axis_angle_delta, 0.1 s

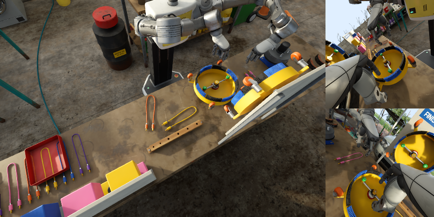R 449 129 260, 2 -1 -100, 96 27 2, 36, tips 13 14 134, 17 87 135, 7 47 80, -11 44 71. L 557 316 238, 2 -4 -100, -2 100 -4, 35, tips 13 -15 133, 17 -86 135, 6 -47 80, -11 -43 71. Base. Camera 942 -540 1024, -39 21 -90, 47 88 0

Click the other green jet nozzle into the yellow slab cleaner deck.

right position: -1.7 -1.5 0.0; rotation: -0.68 0.73 -0.11 0.6; gripper: 3.7; thumb: 0.0 0.0 0.0; index: 0.0 -0.1 0.0; middle: 0.1 0.1 -0.1; ring: 0.0 0.0 0.0
left position: 0.0 0.0 0.0; rotation: 1.00 -0.03 -0.02 0.1; thumb: 0.0 0.0 0.0; index: 0.0 0.0 0.0; middle: 0.0 0.0 0.0; ring: 0.0 0.0 0.0
